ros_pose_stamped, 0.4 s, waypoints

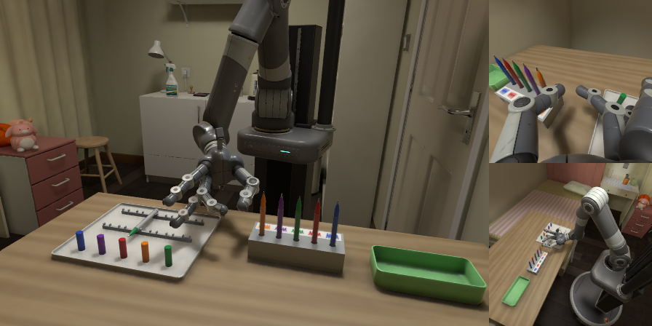R 589 128 106, 71 63 -30, 63 -77 -11, 19, tips 0 -22 175, 30 123 158, 0 20 178, -30 119 162. Camera 1128 422 406, -85 -42 -32, -45 89 2
pose: {position: {x: 0.5887, y: 0.1275, z: 0.1062}, orientation: {x: -0.770, y: -0.241, z: -0.539, w: 0.242}}
gripper: {position: 0.0194}
thumb: {thumb_x: 0.0000, thumb_y: -0.0223, thumb_z: 0.1753}
index: {index_x: 0.0303, index_y: 0.1234, index_z: 0.1579}
middle: {middle_x: 0.0000, middle_y: 0.0203, middle_z: 0.1777}
ring: {ring_x: -0.0303, ring_y: 0.1192, ring_z: 0.1619}

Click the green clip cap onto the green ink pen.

pose: {position: {x: 0.6652, y: 0.0986, z: 0.1108}, orientation: {x: -0.846, y: -0.093, z: -0.500, w: 0.157}}
gripper: {position: 0.0211}
thumb: {thumb_x: 0.0000, thumb_y: -0.0228, thumb_z: 0.1752}
index: {index_x: 0.0303, index_y: 0.1242, index_z: 0.1572}
middle: {middle_x: 0.0000, middle_y: 0.0204, middle_z: 0.1776}
ring: {ring_x: -0.0303, ring_y: 0.1229, ring_z: 0.1586}
